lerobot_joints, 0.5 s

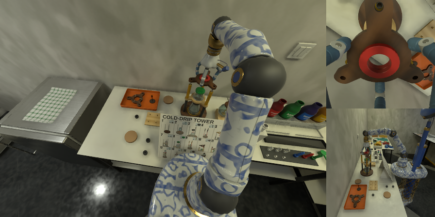R joints 6 29 12 70 -6 81 -96, 582 10 331, 0 0 -100, -19 98 0, 89, tips 0 -54 146, 44 25 146, -47 26 147. Torso joints 580. Base. Head 8 53. Camera 14 161 775, 59 8 -80, 14 -99 0
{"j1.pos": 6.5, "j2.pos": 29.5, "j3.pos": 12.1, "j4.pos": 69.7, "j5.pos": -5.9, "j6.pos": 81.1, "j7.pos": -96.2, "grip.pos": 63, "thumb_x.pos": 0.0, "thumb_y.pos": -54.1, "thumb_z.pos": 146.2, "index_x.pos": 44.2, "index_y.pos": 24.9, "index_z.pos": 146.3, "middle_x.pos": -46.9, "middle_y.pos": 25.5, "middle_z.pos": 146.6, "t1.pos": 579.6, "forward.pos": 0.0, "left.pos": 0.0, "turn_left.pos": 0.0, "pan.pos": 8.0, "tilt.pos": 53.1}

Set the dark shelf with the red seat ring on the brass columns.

{"j1.pos": 6.7, "j2.pos": 29.5, "j3.pos": 12.0, "j4.pos": 71.4, "j5.pos": -5.9, "j6.pos": 79.4, "j7.pos": -96.2, "grip.pos": 52, "thumb_x.pos": 0.0, "thumb_y.pos": -30.2, "thumb_z.pos": 142.9, "index_x.pos": 16.9, "index_y.pos": 8.8, "index_z.pos": 139.6, "middle_x.pos": -18.1, "middle_y.pos": 7.1, "middle_z.pos": 139.6, "t1.pos": 579.6, "forward.pos": 0.0, "left.pos": 0.0, "turn_left.pos": 0.0, "pan.pos": 8.0, "tilt.pos": 53.1}
